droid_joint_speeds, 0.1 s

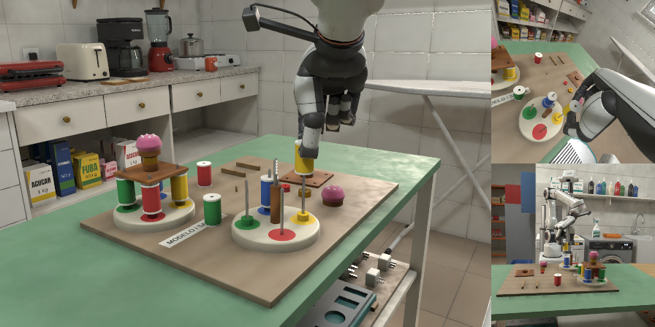R joints -26 -15 126 -63 80 80, 471 56 145, 7 4 -100, 50 -86 0, 13, tips 24 41 155, 25 87 156, 9 64 89, -14 61 80, -31 59 73. Torso joints 370. Camera 157 641 339, 57 -76 -30, -81 -59 -2

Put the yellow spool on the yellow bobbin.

[0.01, 0.01, 0.03, 0.01, -0.05, 0.05, 1.00, 0.000, 0.000, 0.000, 0.000, 0.000, 0.000, 0.000, 0.000, 0.000, 0.000, 0.000, 0.000, 0.000, 0.000, 0.000, 0.000]
